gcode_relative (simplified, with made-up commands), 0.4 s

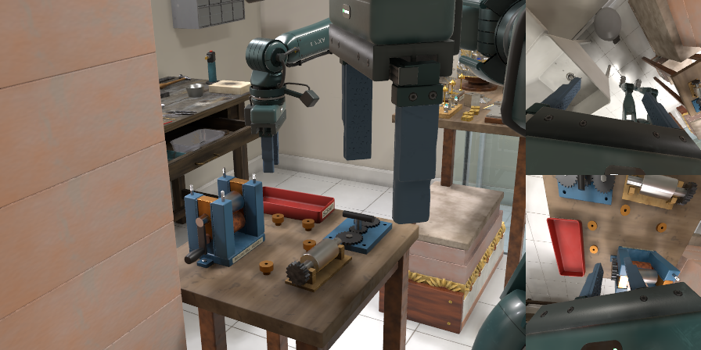R 440 -366 164, 0 0 -100, 32 95 1, 38. L 455 382 414, 0 0 -100, 0 -100 0, 110. Base. Camera 577 769 561, -10 -93 -35, -99 12 -4

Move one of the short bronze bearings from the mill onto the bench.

T1 G91 G1 X56.1 Y-10.0 Z-15.0 A-0.2 B0.4 C-18.7 S38.4
